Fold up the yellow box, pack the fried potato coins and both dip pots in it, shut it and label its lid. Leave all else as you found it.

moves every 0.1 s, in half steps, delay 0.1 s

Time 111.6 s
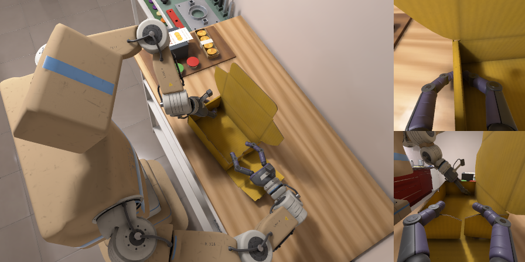C564 R556716337441507581581501559054t500464646i500534646e547681253 L532730389558570542556503417008t500513645i500489647e480645395

L499532503
L499524503515492486500
L499516503
L499508503e513520445
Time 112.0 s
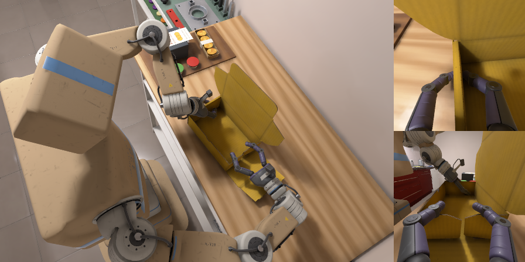C564 R556716337441507581581501559054t500463646i500534646e547681253 L532730389558569542557503418008t500513645i500489647e480645395

L497502504514494487500i500503499e511512450
L498500501t500499500i500499500
L498498501t500501500i500498500
hold
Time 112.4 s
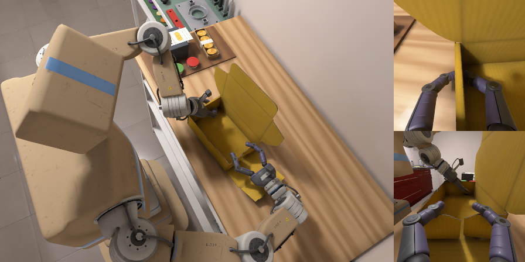C564 R556716337441507581581501559054t500463646i500533646e547681252 L532729389559567545559502419008t500514645i500490647e480644392

hold
hold
L497508499
L497512499
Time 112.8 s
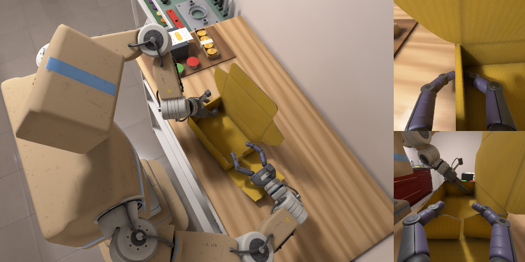C564 R556716337441507581581501559054t500463646i500533646e547681252 L532728390560565546559503419011t500515646i500488647e481644391

L497518499
L497522499t500499499
L498526501
L498530501
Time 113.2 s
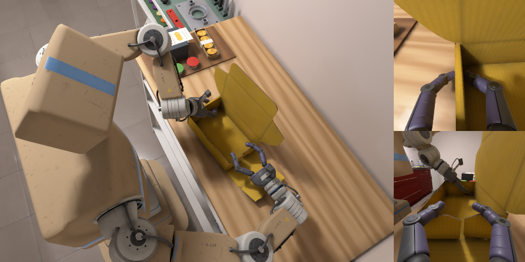C564 R556716337441507581581501559054t500463646i500533646e547681252 L532729389560566545558502419011t500515645i500488647e481645392

L499532503
hold
hold
hold
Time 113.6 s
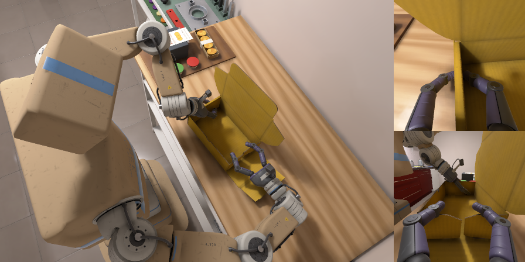C564 R556716337441507581581501559054t500463646i500534646e547681253 L532729389559568543558501418010t500515645i500488647e480644394

Lt500498501i500505500
hold
Lt500498501i500501500
Lt500500499i500504498
Lt500497498i500509496
Lt500494497i500512494
